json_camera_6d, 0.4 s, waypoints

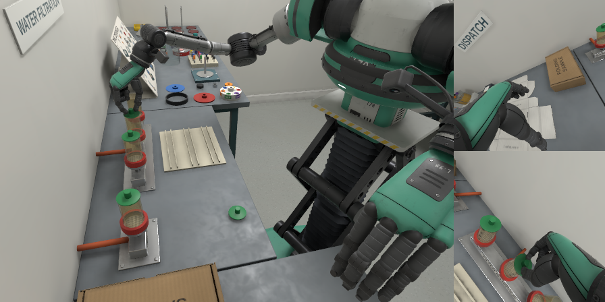R -291 -126 842, -4 80 60, -83 31 -46, 8, tips 15 29 124, 16 61 125, 6 44 68, -10 41 60, -21 40 55. L 180 120 348, -4 80 59, 82 -31 48, 96, tips 15 12 123, 21 -106 124, 4 -106 125, -13 -107 122, -28 -104 102. Camera 585, 3 -80 -60
{"right": {"position": [-0.291, -0.126, 0.842], "rotation": [0.552, 0.518, -0.654, -0.833, 0.307, -0.460], "gripper": 0.008, "thumb": [0.015, 0.029, 0.124], "index": [0.016, 0.061, 0.125], "middle": [0.006, 0.044, 0.068], "ring": [-0.010, 0.041, 0.060], "little": [-0.021, 0.040, 0.055]}, "left": {"position": [0.180, 0.120, 0.348], "rotation": [-0.572, -0.505, 0.647, 0.819, -0.313, 0.480], "gripper": 0.096, "thumb": [0.015, 0.012, 0.123], "index": [0.021, -0.106, 0.124], "middle": [0.004, -0.106, 0.125], "ring": [-0.013, -0.107, 0.122], "little": [-0.028, -0.104, 0.102]}}

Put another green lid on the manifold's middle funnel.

{"right": {"position": [-0.281, -0.143, 0.823], "rotation": [0.552, 0.514, -0.657, -0.834, 0.311, -0.457], "gripper": 0.017, "thumb": [0.015, 0.025, 0.125], "index": [0.015, 0.068, 0.125], "middle": [0.006, 0.044, 0.072], "ring": [-0.010, 0.041, 0.064], "little": [-0.021, 0.040, 0.058]}, "left": {"position": [0.180, 0.120, 0.348], "rotation": [-0.572, -0.507, 0.644, 0.819, -0.320, 0.476], "gripper": 0.096, "thumb": [0.015, 0.012, 0.123], "index": [0.021, -0.106, 0.124], "middle": [0.004, -0.106, 0.125], "ring": [-0.013, -0.107, 0.122], "little": [-0.028, -0.104, 0.102]}}
